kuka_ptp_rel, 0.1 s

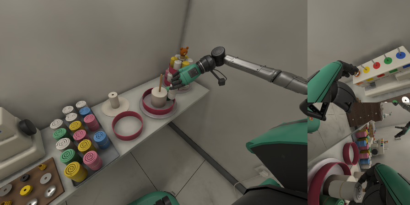R joints 69 79 -67 89 137 -66 -130, 512 -336 157, 57 26 -78, -38 92 3, 23, tips 15 20 124, 15 72 125, 6 43 69, -10 41 62, -21 40 55. L joints 113 105 -71 133 79 -97 54, 352 418 340, 1 0 -100, -86 -51 -1, 96, tips 15 12 123, 21 -106 124, 4 -106 125, -13 -107 122, -28 -104 102. Torso joints 240. Base. Head -24 39. Camera 134 -35 513, 62 -32 -72, -40 -91 5

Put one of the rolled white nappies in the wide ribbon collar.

R: PTP_REL {A1 -0.80, A2 -0.26, A3 -0.18, A4 -0.37, A5 0.17, A6 0.52, A7 -0.94}
R: GRIP(8.1)
